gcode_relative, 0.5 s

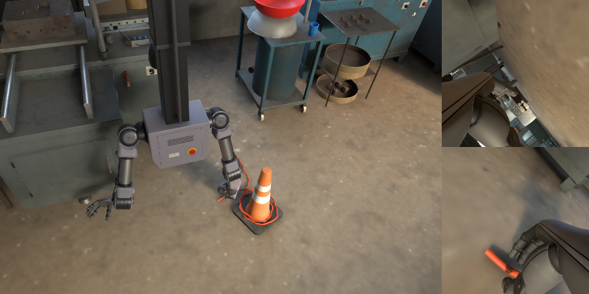R 114 -320 36, -9 -8 -99, 91 39 -11, 31, tips 15 25 124, 23 71 125, 5 71 125, -13 72 122, -33 72 110. L 33 486 257, -82 56 -15, -57 -80 19, 96, tips 15 12 123, 26 -105 124, 5 -106 125, -16 -106 122, -40 -102 103. Base. Camera -1182 218 2003, 64 -25 -72, -32 -95 4

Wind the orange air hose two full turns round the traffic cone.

T1 G91 G1 X0.0 Y0.2 Z-19.2 A0.1 B-0.9 C-0.1 S34.2
